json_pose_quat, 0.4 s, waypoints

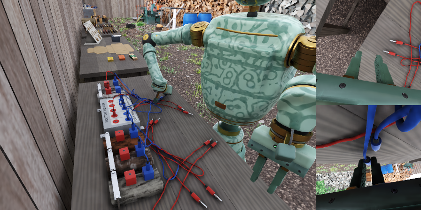R 128 -408 31, -64 -41 -65, 53 -85 1, 12. L 486 332 209, 17 1 -99, 0 -100 -1, 28. Base. Camera 850 386 578, -54 -66 -51, -77 63 0
{"right": {"position": [0.128, -0.408, 0.031], "rotation": [0.120, 0.873, 0.248, -0.403], "gripper": 0.012}, "left": {"position": [0.486, 0.332, 0.209], "rotation": [0.003, -0.996, 0.000, -0.085], "gripper": 0.028}, "base": [0.000, 0.000, 0.000]}

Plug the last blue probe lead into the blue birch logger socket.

{"right": {"position": [0.055, -0.446, 0.038], "rotation": [0.121, 0.872, 0.248, -0.404], "gripper": 0.000}, "left": {"position": [0.486, 0.333, 0.209]}}
